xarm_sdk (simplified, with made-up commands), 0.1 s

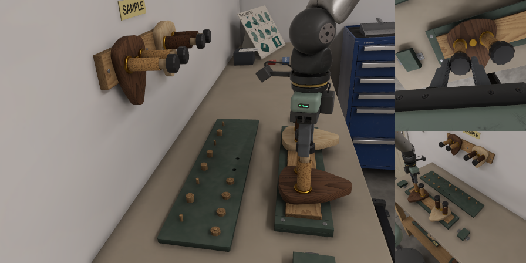R 398 142 156, 0 0 -100, -18 -98 0, 37. Base. Camera 430 763 482, 27 -87 -42, -96 -26 -9
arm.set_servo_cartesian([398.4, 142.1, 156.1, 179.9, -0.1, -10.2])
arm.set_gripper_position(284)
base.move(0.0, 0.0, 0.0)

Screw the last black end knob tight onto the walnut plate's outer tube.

arm.set_servo_cartesian([399.7, 141.3, 156.1, 180.2, 0.2, -38.1])
arm.set_gripper_position(215)
base.move(0.0, -0.2, 0.0)
